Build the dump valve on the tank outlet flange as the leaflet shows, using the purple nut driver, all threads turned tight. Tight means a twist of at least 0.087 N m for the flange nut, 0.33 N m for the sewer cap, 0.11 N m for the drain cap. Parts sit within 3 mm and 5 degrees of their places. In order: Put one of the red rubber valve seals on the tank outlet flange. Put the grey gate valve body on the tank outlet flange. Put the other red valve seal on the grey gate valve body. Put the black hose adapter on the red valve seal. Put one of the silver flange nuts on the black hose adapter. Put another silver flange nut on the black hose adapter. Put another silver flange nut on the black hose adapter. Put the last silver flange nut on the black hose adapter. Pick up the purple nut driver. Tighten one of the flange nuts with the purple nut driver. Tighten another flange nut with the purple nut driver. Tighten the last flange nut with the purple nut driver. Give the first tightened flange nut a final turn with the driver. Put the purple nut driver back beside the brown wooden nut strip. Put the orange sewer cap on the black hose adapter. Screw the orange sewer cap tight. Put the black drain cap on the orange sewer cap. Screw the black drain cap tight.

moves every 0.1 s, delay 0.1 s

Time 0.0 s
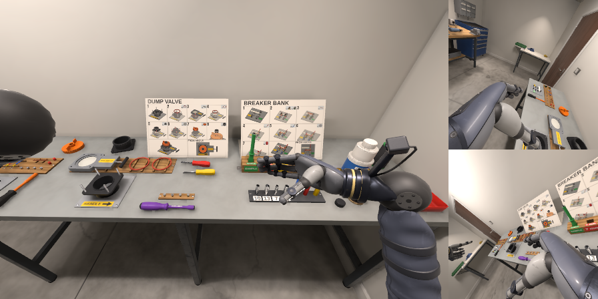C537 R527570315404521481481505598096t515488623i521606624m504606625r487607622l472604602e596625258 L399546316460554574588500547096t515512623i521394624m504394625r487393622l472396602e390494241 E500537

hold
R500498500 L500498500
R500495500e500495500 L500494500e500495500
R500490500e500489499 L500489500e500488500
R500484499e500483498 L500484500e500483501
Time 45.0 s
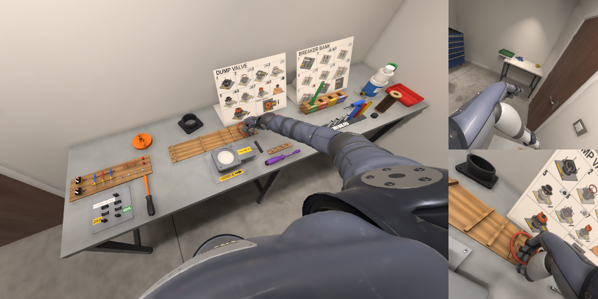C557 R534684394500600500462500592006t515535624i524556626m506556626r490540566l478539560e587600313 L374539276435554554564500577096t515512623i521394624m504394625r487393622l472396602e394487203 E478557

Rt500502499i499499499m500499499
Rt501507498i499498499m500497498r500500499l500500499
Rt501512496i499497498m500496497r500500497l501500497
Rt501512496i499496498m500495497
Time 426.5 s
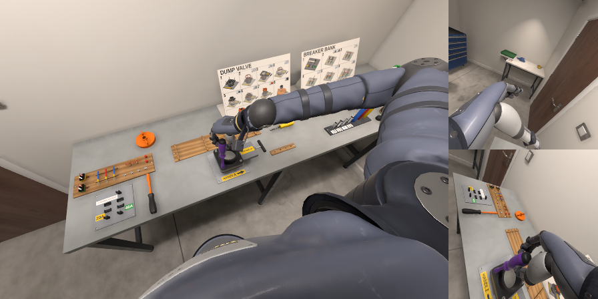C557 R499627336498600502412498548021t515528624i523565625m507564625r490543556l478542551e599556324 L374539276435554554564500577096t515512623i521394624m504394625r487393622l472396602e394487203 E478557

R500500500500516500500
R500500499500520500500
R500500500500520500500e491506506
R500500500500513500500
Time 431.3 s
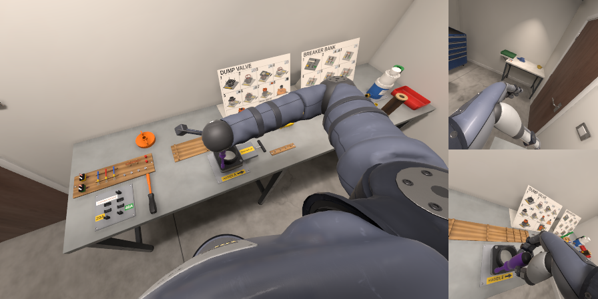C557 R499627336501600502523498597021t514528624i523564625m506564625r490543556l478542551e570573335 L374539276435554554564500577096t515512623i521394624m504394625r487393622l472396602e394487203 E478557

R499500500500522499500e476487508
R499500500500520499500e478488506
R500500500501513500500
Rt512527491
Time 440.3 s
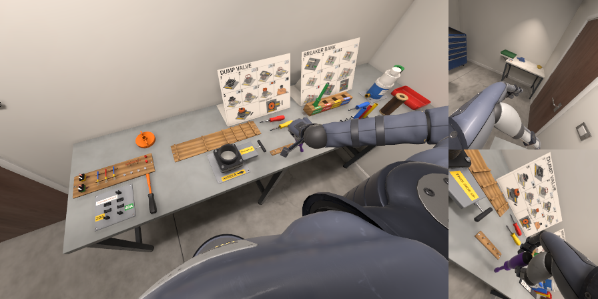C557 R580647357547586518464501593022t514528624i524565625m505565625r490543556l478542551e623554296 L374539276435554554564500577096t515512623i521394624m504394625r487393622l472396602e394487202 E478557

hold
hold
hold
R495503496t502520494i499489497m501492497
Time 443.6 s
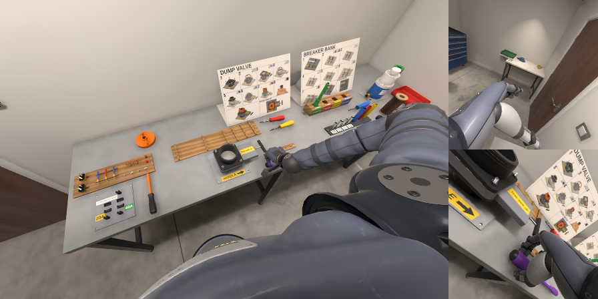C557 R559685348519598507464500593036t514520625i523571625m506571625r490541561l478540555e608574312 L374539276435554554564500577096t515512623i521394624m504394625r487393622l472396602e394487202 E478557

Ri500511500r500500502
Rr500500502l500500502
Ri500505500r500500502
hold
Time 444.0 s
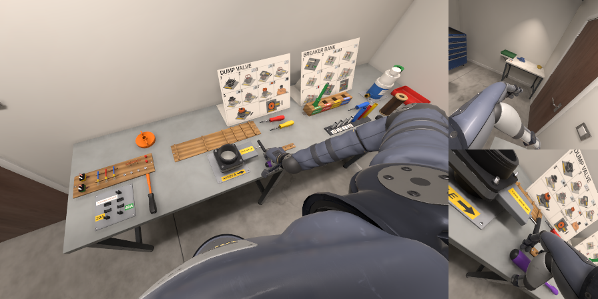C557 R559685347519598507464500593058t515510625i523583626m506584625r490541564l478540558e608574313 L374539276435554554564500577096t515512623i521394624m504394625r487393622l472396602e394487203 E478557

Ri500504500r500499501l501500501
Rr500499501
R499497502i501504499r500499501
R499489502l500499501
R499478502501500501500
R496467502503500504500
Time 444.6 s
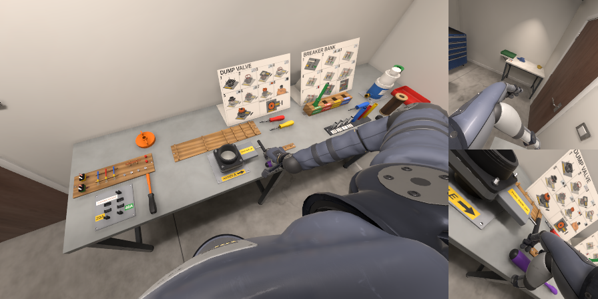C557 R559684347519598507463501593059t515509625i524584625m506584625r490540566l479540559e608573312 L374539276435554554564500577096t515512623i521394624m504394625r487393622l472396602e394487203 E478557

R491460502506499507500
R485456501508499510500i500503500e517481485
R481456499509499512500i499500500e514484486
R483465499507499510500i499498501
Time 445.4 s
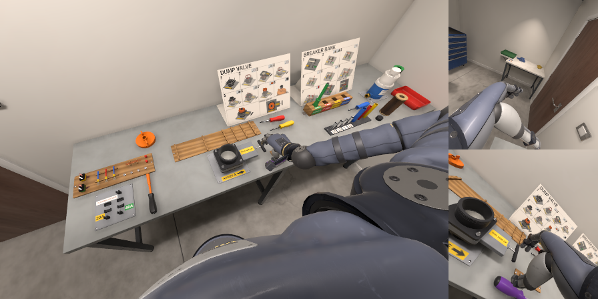C557 R550657348501598522464480591060t515509625i523585626m506584625r490540566l478539559e619562303 L374539276435554554564500577096t515512623i521394624m504394625r487393622l472396602e394487203 E478557

hold
R493496500501500501500
R484491501502500501500
R473486503504499502500
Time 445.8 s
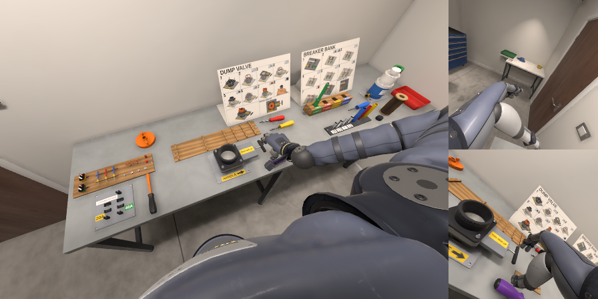C557 R548656348500597523464478591060t515509625i524584625m506584625r490540566l478539559e618562303 L374539276435554554564500577096t515512623i521394624m504394625r487393622l472396602e394487202 E478557

R466481505504499503500
R461479506503499504500
R460478507500499504500e483503520
R462479506498499502500
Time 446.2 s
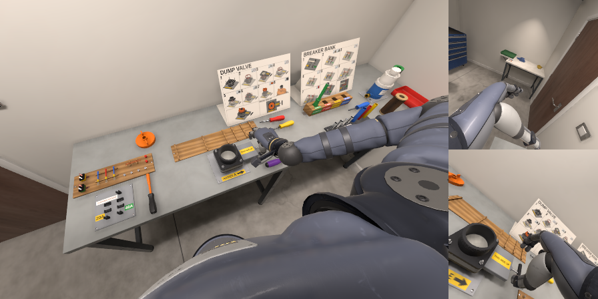C557 R533648351494596528464472589060t515509625i524584625m506584625r490540566l478539559e614565308 L374539276435554554564500577096t515512623i521394624m504394625r487393622l472396602e394487202 E478557

R465480506496499501500
R472485504496499501500
R481489503497499501500
R492495501
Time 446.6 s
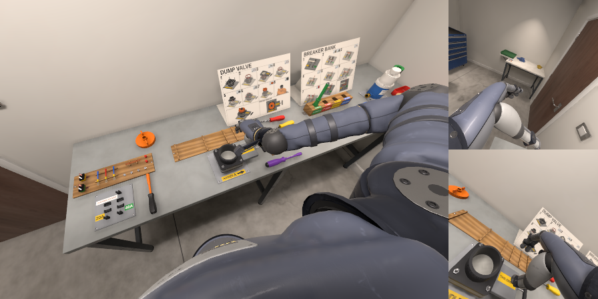C557 R519640353492597523463476590060t515509625i524584625m506584625r490540566l478539559e607565317 L374539276435554554564500577096t515512623i521394624m504394625r487393622l472396602e395487202 E478557

R498498501
hold
hold
hold
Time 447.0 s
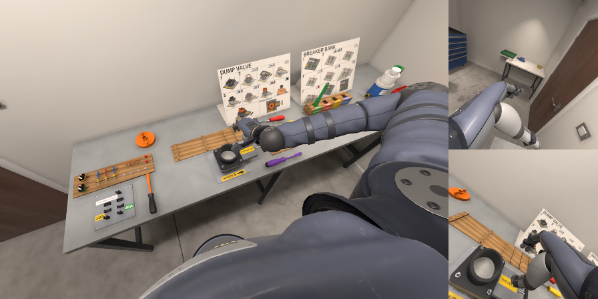C557 R518639353492597522463477590060t515509625i524584625m506584625r490540566l478539559e605565318 L374539276435554554564500577096t515512623i521394624m504394625r487393622l472396602e394487202 E478557

B500500506
B500500517
B500500529
R498499499 L499500498 B500500540
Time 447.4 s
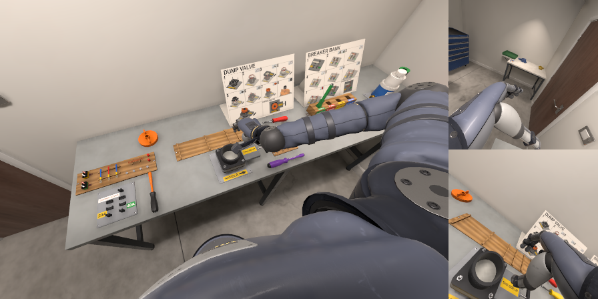C557 R518639353492597522463477590060t515509625i524584625m506584625r490540566l478539559e606565316 L374539276435554554564500577096t515512623i521394624m504394625r487393622l472396602e394487203 E478557

B500500551
B500500560
R499500500 B500500567
L499500499 B500500572
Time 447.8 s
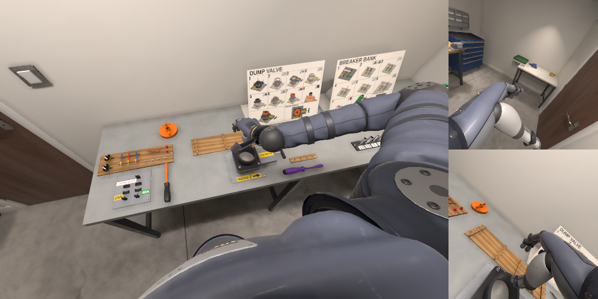C557 R517639353492597522463477590060t515509625i524584625m506584625r490540566l478539559e607565315 L374539276435554554564500577096t515512623i521394624m504394625r487393622l472396602e394487205 E478557

B500500577
B500500579
L500500499 B500500579
B500500577
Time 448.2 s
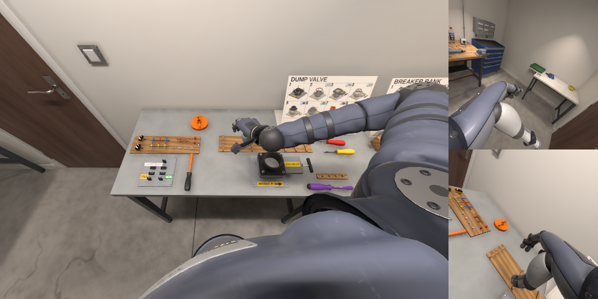C557 R517639353492597522463477590060t515509625i524584625m506584625r490540566l478539559e605565318 L373539275435554554564500577096t515512623i521394624m504394625r487393622l472396602e394487202 E478557

B500500574
B500500569
B499500562
B499500554
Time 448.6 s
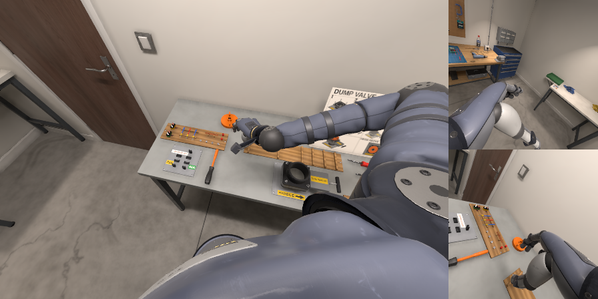C557 R517639353492597522463477590060t515509625i524584625m506584625r490540566l478539559e607565316 L374539275435554554564500577096t515512623i521394624m504394625r487393622l472396602e394487204 E478557

B500500544
B500500533
R501500501 L501500502 B500500521
hold
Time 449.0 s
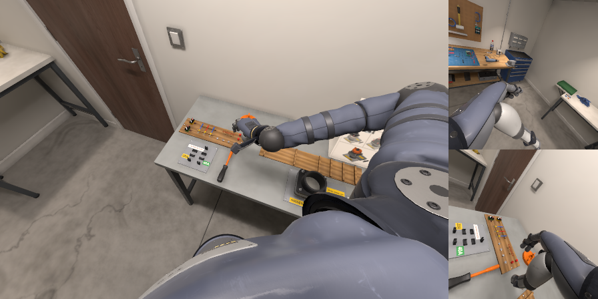C557 R517639353492597522463477590060t515509625i524584625m506584625r490540566l478539559e606565318 L374539275435554554564500577096t515512623i521394624m504394625r487393622l472396602e394487203 E478557

R502500500 L502499502 B509500501
B524500499
B538500499
R497503507499500499500 B544500499
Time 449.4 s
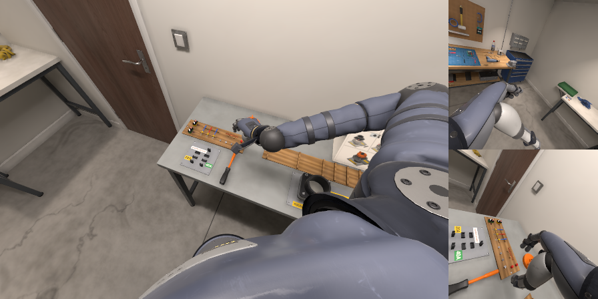C557 R517638354491597523463476590060t515509625i524584625m506584625r490540566l478539559e604565319 L374538276435553554564500577096t515512623i521394624m504394625r487393622l472396602e394487203 E478557

B541500499
R499501502 B530500499
hold
hold
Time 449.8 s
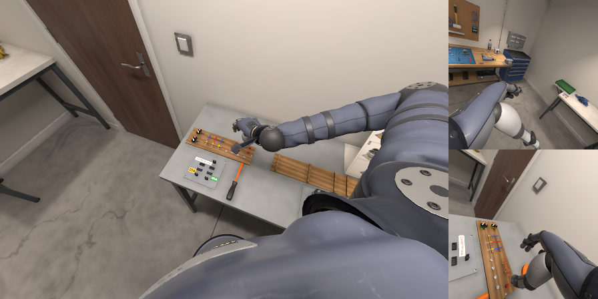C558 R518640352493598521463478590060t515509625i524584625m506584625r490540566l478539559e607565314 L374539276435555553564500577096t515512623i521394624m504394625r487393622l472396602e396487199 E478557

hold
hold
hold
hold
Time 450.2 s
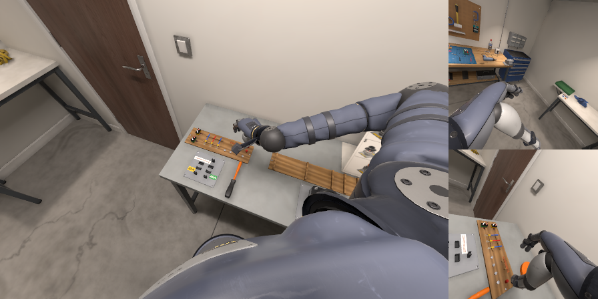C557 R517638354492597523463476590060t515509625i524584625m506584625r490540566l478539559e604565321 L374538276435553554564500577096t515512623i521394624m504394625r487393622l472396602e393487206 E478557

hold
hold
hold
hold
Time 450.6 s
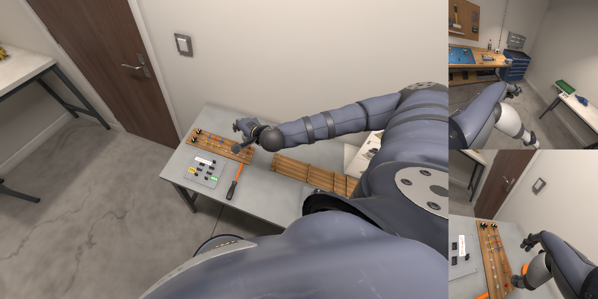C558 R518640352493597521463477590060t515509625i524584625m506584625r490540566l478539559e606565316 L374539276435554553564500577096t515512623i521394624m504394625r487393622l472396602e395487201 E478557

Ri500501500
Rt500493500i500509499m500504500r500500502
Rt500478498i499524494m499517497r499503518l501497506
Rt500466491i498536487m499530492r497527543l499508531
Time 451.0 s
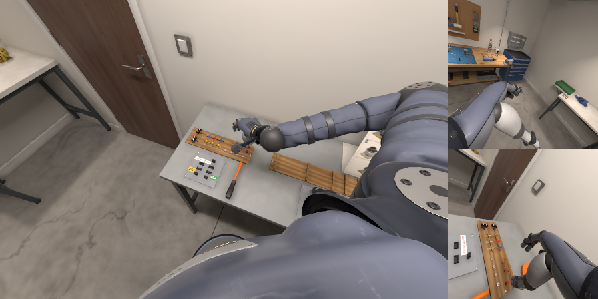C557 R518639353492597522463477590069t514505625i524591625m506587625r490540568l479539560e605565318 L374538276435554554564500577096t515512623i521394624m504394625r487393622l472396602e394487203 E478557

Rt500466485i498533484m498536486r496569542l494544544
Rt500476484i498520488m498524489r497580518l489581519
Ri499509494m499513493r501555496l493571494
Rm500507495r502522492l496540479
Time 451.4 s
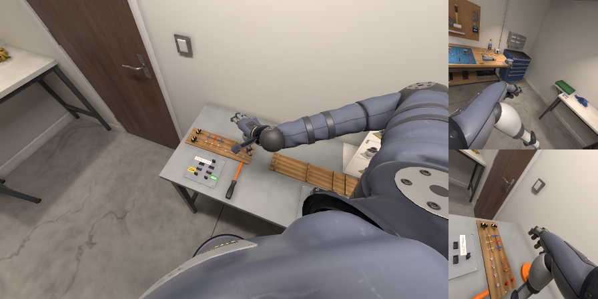C557 R518639353492597522463477590096t515466609i521628608m504625612r486614613l470601602e605565318 L374538276435554554564500577096t515512623i521394624m504394625r487393622l472396602e394487203 E478557

Ri500501499r501511494l500511489 L499501502
R500501503t501504504i500494505m500494505r500499503l502496504
R505500508501499500500t501512509i500487510m500488509r500491508l503491509
R512500515503499500500t500512509i500488510m500488510r500489509l502492508
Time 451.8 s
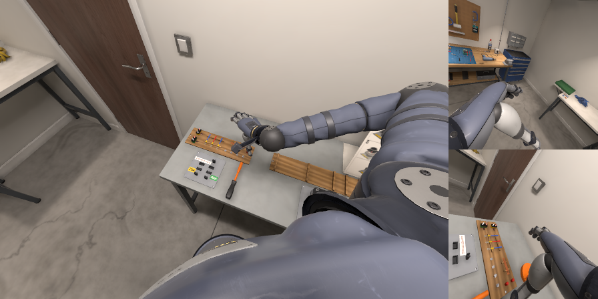C557 R518639353492597522463477590096t515466609i521626610m504625612r488626609l470619590e605565318 L374539276435554554564500577096t515512623i521394624m504394625r487393622l472396602e395487202 E478557

R519500525505498500500t500510507i500494504m500495504r500495504
R524501533505497499500t500504503m500500499r500497502
R527501538505496497500t500497498i500497501m500499500
R527501539503495496500t500495496i500498502m500498502
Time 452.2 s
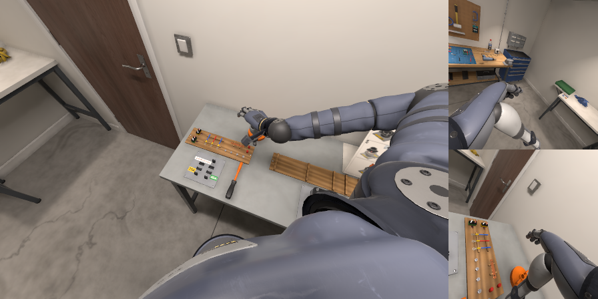C557 R527640366493596528459472587096t515478618i521617617m504618618r488617616l472613596e609563314 L374539276435554554564500577096t515512623i521394624m504394625r487393622l472396602e394487203 E478557

R526501540498495496500t499500500e505486498
R525500539493495496500t500504502e498483505
R521499533489496497500i500498501m500498500e493481510
R516500526488497497500t500505502i500497501m500498500
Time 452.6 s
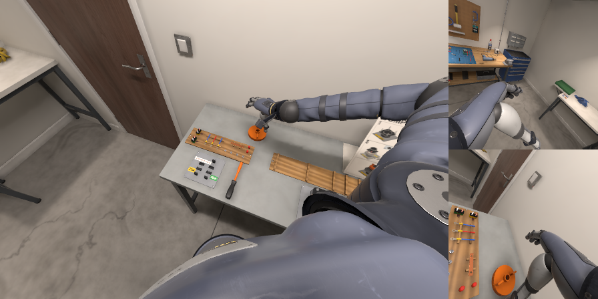C557 R537640380496597524452477585096t515477617i521615619m504616620r488616616l472613596e611558313 L374539276435554554564500577096t515512623i521394624m504394625r487393622l472396602e394487203 E478557

R514499523488498497500t501501501i501500500m499500500
R513499520488499498500i500501499m500501500
R511499518489499499500t500499499m500501500e482483515
R506499511
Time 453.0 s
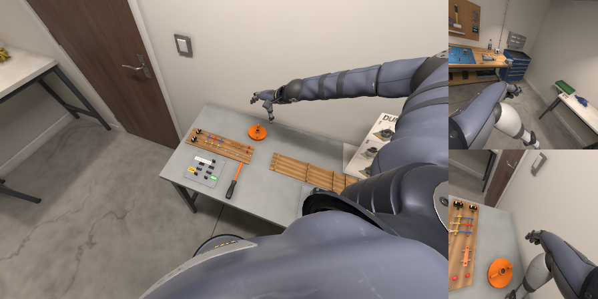C557 R544640391499600505448496585096t516479618i521614619m504615620r488616616l472613596e605549320 L374539276435554554564500577096t515512623i521394624m504394625r487393622l472396602e394487202 E478557

R502500503497500500500t499500500
Rt502499500
hold
Rt499500500
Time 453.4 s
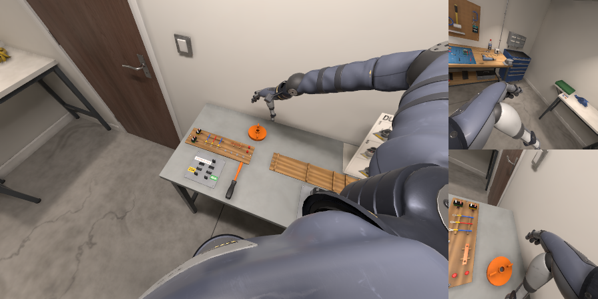C557 R545640392499600500448499585096t516479618i521615619m504615620r488616616l472613596e602547322 L374539276435554554564500577096t515512623i521394624m504394625r487393622l472396602e394487203 E478557

R500503500t498500500 L500503500
R500508500e500509500 L499509500e500509500
R500515500e501517500 L500516500e500518499
R500522500e500522500 L500521500e500522499
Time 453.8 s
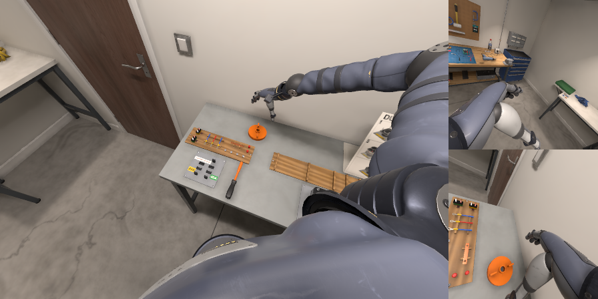C557 R545640392499600500448499585096t515479618i521615619m504615620r488616616l472613596e602546322 L374539276435554554564500577096t515512623i521394624m504394625r487393622l472396602e394486203 E478557

R500526500e498524502 L500525500e499521502
R500525500e499523501 L500524500e499521502
R500523500e499522501 L500523500e500521501
R499520500e500521500 L500521500e500521500
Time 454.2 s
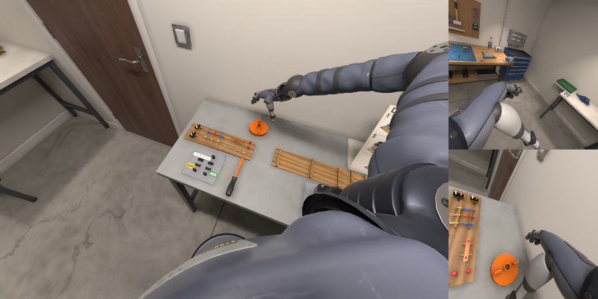C557 R545642392499600500448500585096t515479618i521615619m504615620r488616616l472613596e602548323 L374540276435554554564500577096t515512623i521394624m504394625r487393622l472396602e394487203 E478557

R500520500e500521500 L500521499e500521500
R500519500e500520500 L500520499e500521499
R500520500e500521500 L500520500e500521500
R500520500e500521500 L500520500e500521500
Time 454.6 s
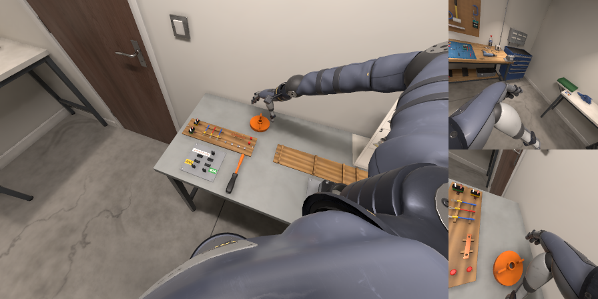C557 R545642393499600500448499585096t515479618i521615619m504615620r488616616l472613596e602547323 L374540276435554554564500577096t515512623i521394624m504394625r487393622l472396602e394486203 E478557

R500521500e500521500 L500520500e500521500
R500520500e500520500 L500520500e501521499
R500516500e502519499 L500516500e502521497
R500509500e502514498 L500510500e501516497
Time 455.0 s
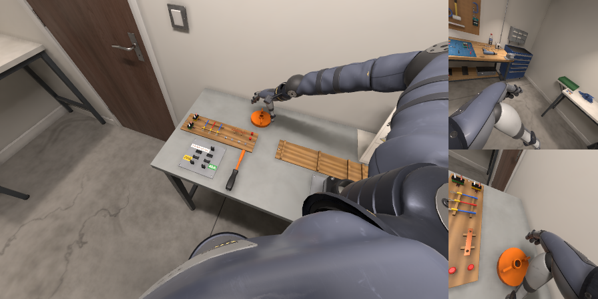C557 R545642392499600500448500585096t515479618i521615619m504615620r488616616l472613596e602548323 L374540276435554554564500577096t515512623i521394624m504394625r487393622l472396602e394487203 E478557

R500503499
hold
hold
hold
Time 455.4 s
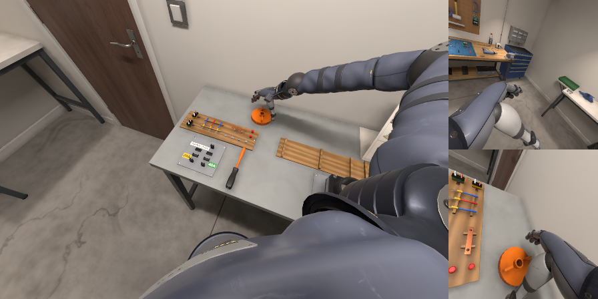C557 R545640392499600500448499585096t515479618i521615619m504615620r488616616l472613596e602547322 L374538276435554554564500577096t515512623i521394624m504394625r487393622l472396602e394487203 E478557

hold
R499505503500500499500
R498509505
R498507504
hold
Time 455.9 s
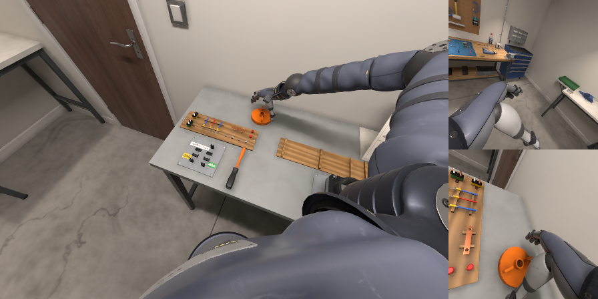C557 R545642394500600500448500585096t515479618i521615619m504615620r488616616l472613596e600548323 L374538276435554554564500577096t515512623i521394624m504394625r487393622l472396602e394487203 E478557

hold
hold
hold
hold
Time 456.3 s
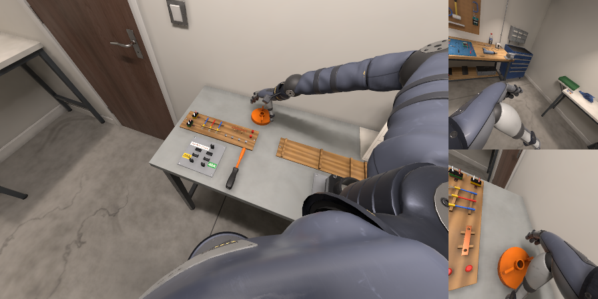C557 R545642394500600500448500585096t515479618i521615619m504615620r488616616l472613596e600548324 L374539276435554554564500577096t515512623i521394624m504394625r487393622l472396602e394487203 E478557

hold
hold
R502508503e500509501
R504516505e498516501 Le500500500
R505521505e497519502
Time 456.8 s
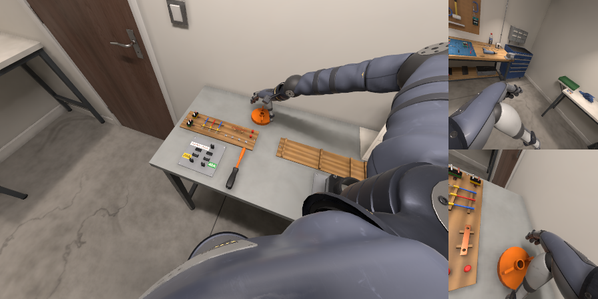C557 R545644395500600500448500585096t515479618i521615619m504615620r488616616l472613596e600549324 L374538276435554554564500577096t515512623i521394624m504394625r487393622l472396602e394487203 E478557

R503519504e497516501
R501517501e497513501
R500513500500500500500e497509501
R500508500e499507500
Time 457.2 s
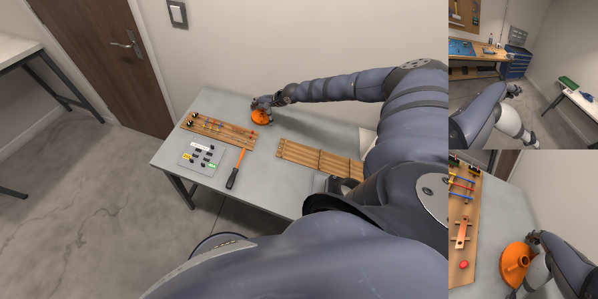C557 R546653396500600500448500585096t515479618i521615619m504615620r488616616l472613596e599556324 L374539276435554554564500577096t515512623i521394624m504394625r487393622l472396602e394487203 E478557

hold
hold
hold
Rt500504503i500498502m500496503r500496503l500496503
Ri500497502m500495503r500495503l500495504
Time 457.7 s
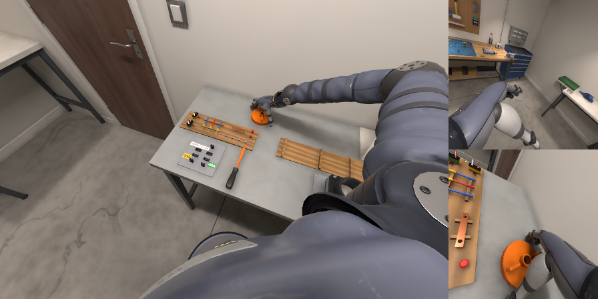C557 R546654396500600500448500585096t515479618i521615619m504615620r488616616l472613596e598558325 L374539276435554554564500577096t515512623i521394624m504394625r487393622l472396602e394487203 E478557

Rt500505502i500496503m500495503r500495503
Rt500507503i500495503m500494503r500494503l500496503
Ri500494503m500495502r500495502l500493504
Rt500503502i500493503m500495501r500495501l500494504
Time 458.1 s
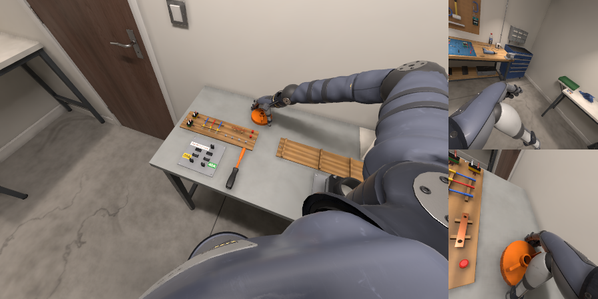C557 R546654396500600500448500585096t515486622i521609622m504608625r488608621l472607601e598558325 L374539276435554554564500577096t515512623i521394624m504394625r487393622l472396602e394487203 E478557

Rt500504501m500495500r500496501
Rt500504501i500497501m500494500r500494500
Rt500505502i500498501m500494501r500494500l500498501
Rt500502501i500493501m500499500r499495500l500497502
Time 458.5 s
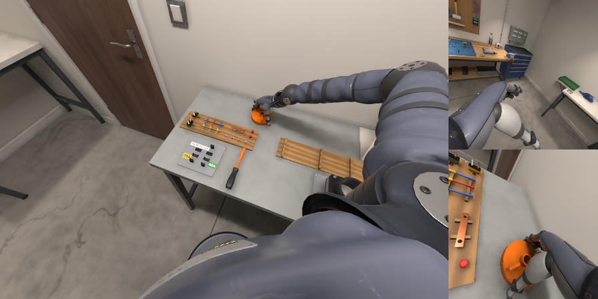C557 R546653396500600500448500585096t515488623i521604625m504602625r488601622l472602604e598558325 L374539276435554554564500577096t515512623i521394624m504394625r487393622l472396602e394487203 E478557

Rt500509503i500494502m500498501r499496500l500495502
Rt501522504i500490502m500494500r500497500
Rt501534504i500485503m500491500
Rt501534503i499482503m500490500r500495501l500502499
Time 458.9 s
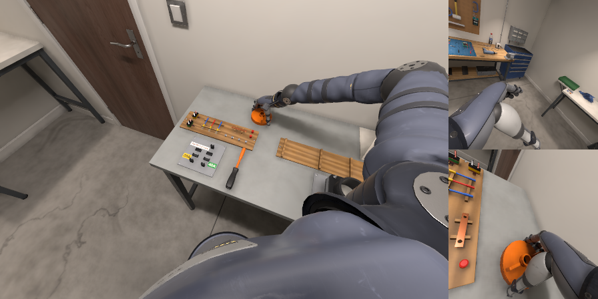C557 R546653396500600500448500585094t515492624i521602625m504601625r487597621l473594608e598558325 L374539276435554554564500577096t515512623i521394624m504394625r487393622l472396602e394487203 E478557

Rm500489500r500494501 L500500500
Ri499482503
Rt500531503
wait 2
R500499500 L500498500
R500494500e500494500 L500493500e500494500
R500486500e500486500 L500486500e500486500
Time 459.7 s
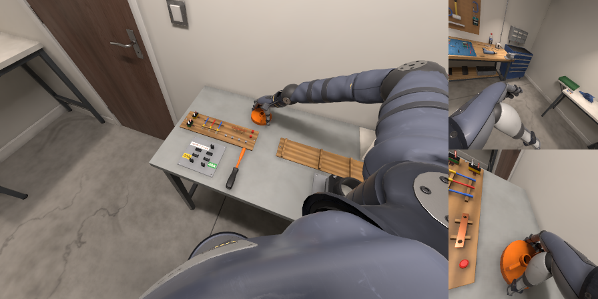C557 R546653396500600500448500585093t515493624i521601625m504601625r487596622l473594608e598558325 L374538276435554554564500577096t515512623i521394624m504394625r487393622l472396602e394487202 E478557

R500478500e501480500 L500480499e500480500
R500474499e502477499 L500475499e501478498
R500473499t498531503m501489501e502476499 L500473499e502478498
R500476500e501478499 L500476500e501478499
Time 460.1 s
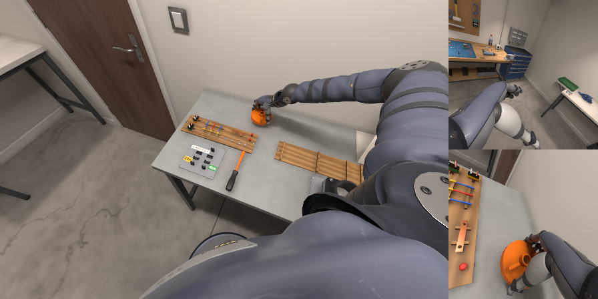C557 R546652396500600500448500585093t515493624i521601625m504601625r487596622l473594607e599557324 L374538276435554554564500577096t515512623i521394624m504394625r487393622l472396602e395487202 E478557

R500479500e500479500 L500479500e500479500
R500480500e500479500 L500480500e500479501
R499478500e500479500 L500479500e500479500
R500479500e500479500 L500480500e500479500
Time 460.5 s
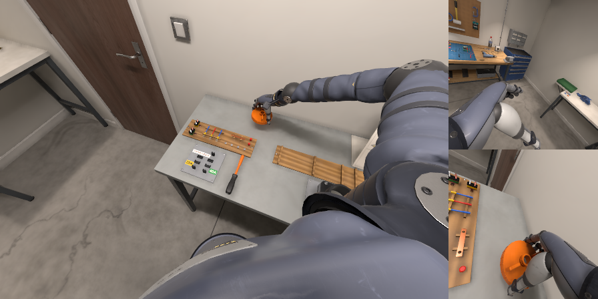C557 R546652396500600500448500585093t514492624i521601625m504601626r487596622l473594607e599557324 L374537276435554554564500577096t515512623i521394624m504394625r487393622l472396602e395487202 E478557

R500479500e500480500 L500480499e500480500
R500480500e500480500 L500481499e500480500
R500481499e500480500 L500480500e500480500
R500483500e499481501 L500482500e499480501
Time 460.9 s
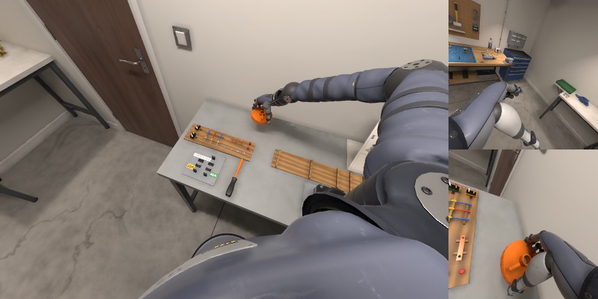C557 R546651396500600500448500585093t514492624i521601625m504601626r487596622l473594607e599557324 L374537276435554554564500577096t515512623i521394624m504394625r487393622l472396602e395487202 E478557

R500487500e497483502 L500487500e498481503
R500493500 Le498489503
L499499500
R500500500
